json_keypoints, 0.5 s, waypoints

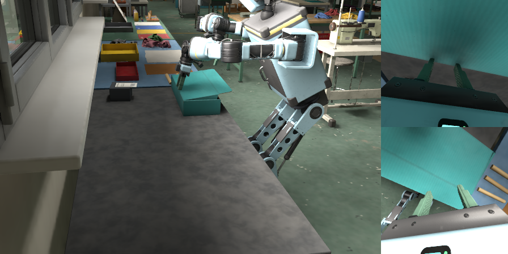R 388 -102 188, 28 2 -96, 63 -76 17, 62. L 586 43 97, 26 0 -97, 1 100 0, 49. Base. Camera 893 1990 710, -17 -90 -40, -98 18 2
{"right": {"points": [355.0, -104.0, 303.6, 362.6, -70.8, 181.5, 413.8, -133.0, 195.2]}, "left": {"points": [555.0, 43.7, 212.6, 586.7, 78.0, 96.7, 586.0, 8.8, 96.7]}, "base": [0.0, 0.0, 0.000]}

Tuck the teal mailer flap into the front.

{"right": {"points": [338.6, -72.6, 293.2, 360.1, -32.7, 174.8, 390.8, -107.9, 183.2]}, "left": {"points": [555.6, 43.5, 205.4, 586.6, 78.0, 89.4, 585.9, 8.7, 89.3]}, "base": [0.0, 0.2, 0.000]}
